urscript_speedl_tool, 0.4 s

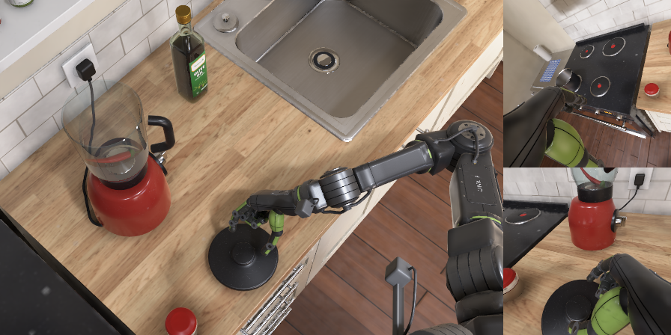R 12 1200 456, -38 76 -52, -80 1 60, 44, tips 15 6 124, 15 87 125, 6 44 75, -10 40 66, -22 39 60. L 92 840 124, 0 100 0, 100 0 7, 96, tips 15 12 123, 21 -106 124, 4 -106 125, -13 -107 122, -28 -104 102. Camera 1287, 1 89 46, 100 -1 0

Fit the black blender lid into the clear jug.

speedl(in_tool([-0.034, 0.003, 0.089, 0.01, 0.00, 0.00]), a=5) # right
rq_move(139) # right
set_thumb([0.000, 0.000, 0.000]) # right
set_index([0.000, 0.000, 0.000]) # right
set_middle([0.000, 0.000, 0.000]) # right
set_ring([0.000, 0.000, 0.000]) # right
set_little([0.000, 0.000, 0.000]) # right
speedl(in_tool([0.000, -0.001, 0.000, 0.00, 0.00, 0.00]), a=5) # left
rq_move(0) # left
set_thumb([0.000, 0.000, 0.000]) # left
set_index([0.000, 0.000, 0.000]) # left
set_middle([0.000, 0.000, 0.000]) # left
set_ring([0.000, 0.000, 0.000]) # left
set_little([0.000, 0.000, 0.000]) # left
